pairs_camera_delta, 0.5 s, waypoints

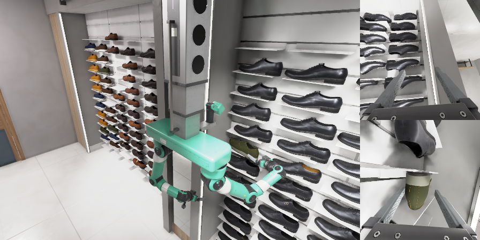R 532 248 1431, -27 -27 93, -96 12 -25, 80. L 145 573 1514, 55 29 79, -74 -27 61, 80. Base. Camera 2041, 0 -92 -39

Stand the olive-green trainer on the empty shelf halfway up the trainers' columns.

R: position x=-15 y=-15 z=+39 rotation rx=+5.3 ry=-5.4 rz=+0.3 | L: position x=-1 y=+0 z=+0 | base forward=+0 left=+0 turn_left=+0.0
